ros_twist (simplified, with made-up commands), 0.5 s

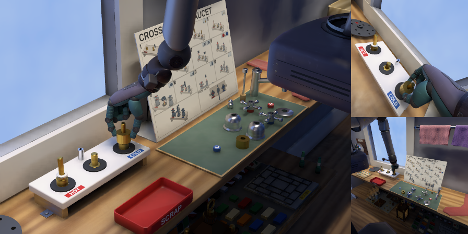R 528 184 96, -4 9 -100, 83 56 1, 18, tips 14 24 124, 16 69 125, 6 45 63, -10 43 56, -22 42 51. Base. Camera -370 872 734, 64 -61 -47, -69 -73 1

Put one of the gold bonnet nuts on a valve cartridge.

twist: {linear: {x: 0.000, y: 0.001, z: -0.005}, angular: {x: 0.00, y: 0.00, z: 0.00}}
gripper: {position: 0.002}
thumb: {thumb_x: 0.000, thumb_y: 0.000, thumb_z: 0.000}
index: {index_x: -0.001, index_y: 0.002, index_z: 0.001}
middle: {middle_x: 0.000, middle_y: 0.000, middle_z: 0.000}
ring: {ring_x: 0.000, ring_y: 0.000, ring_z: 0.000}
little: {little_x: 0.000, little_y: 0.000, little_z: 0.000}
cmd_vel: {linear: {x: 0.000, y: 0.000}, angular: {z: 0.000}}
